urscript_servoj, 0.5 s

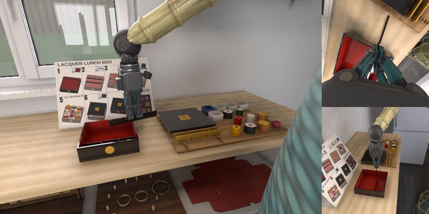R joints 131 -6 58 92 -43 -62 143, 620 267 108, -1 -1 -100, -94 -33 1, 3. Torso joints 526. Base. Camera 29 233 356, 93 -10 -36, -11 -99 -3
servoj([2.2884, -0.1030, 1.0075, 1.6040, -0.7456, -1.0816, 2.4999])
rq_move(248)
set_torso([0.526])
set_base([0.000, 0.000, 0.0000])

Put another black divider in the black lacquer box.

servoj([2.2017, -0.2540, 1.0338, 1.3580, -0.7403, -1.1568, 2.4057])
rq_move(255)
